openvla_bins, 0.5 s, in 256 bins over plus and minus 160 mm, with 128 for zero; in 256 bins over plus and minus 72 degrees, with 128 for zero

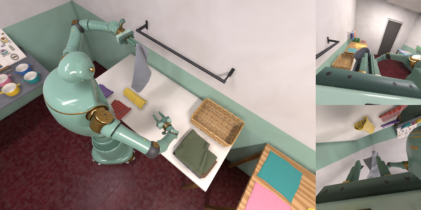R -7 75 1231, -55 -63 54, -83 40 -39, 45. L -146 -388 985, 70 64 -31, -71 59 -38, 6. Base. Camera 1288, 6 -51 -86

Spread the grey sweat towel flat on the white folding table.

128 128 128 128 128 128 105 120 141 125 141 125 142 17 128 128 128
